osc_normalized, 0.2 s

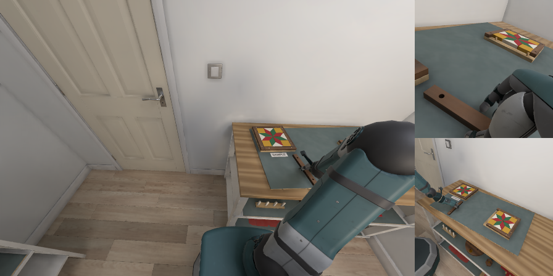R 471 -335 28, 41 13 -90, 30 -95 0, 21, tips 15 22 124, 15 72 125, 6 43 72. Base. Camera 21 177 680, 71 4 -71, 6 -100 0

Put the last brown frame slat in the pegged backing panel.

[0.001, 0.000, 0.074, 0.000, 0.000, 0.000, 0.54, 0.000, 0.000, 0.000, 0.000, 0.000, 0.000, 0.000, -0.001, 0.002, 0.000, 0.000, 0.000]
